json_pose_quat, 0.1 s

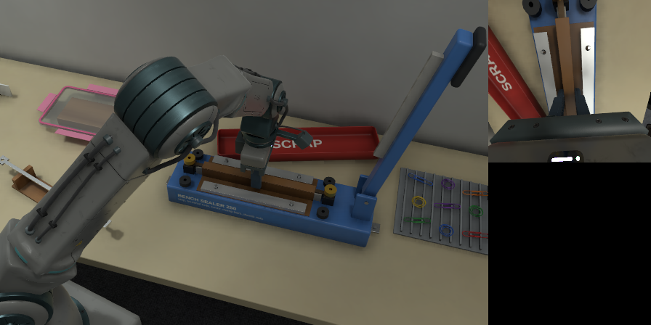R 533 -175 80, 0 -1 -100, -98 -20 0, 19. Base. Camera -138 -466 951, 60 29 -75, 45 -89 2
{"arm": {"position": [0.533, -0.175, 0.080], "rotation": [0.006, 0.775, -0.632, 0.004], "gripper": 0.019}, "base": [0.000, 0.000, 0.000]}

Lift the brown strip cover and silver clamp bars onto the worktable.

{"arm": {"position": [0.532, -0.174, 0.081], "gripper": 0.017}}
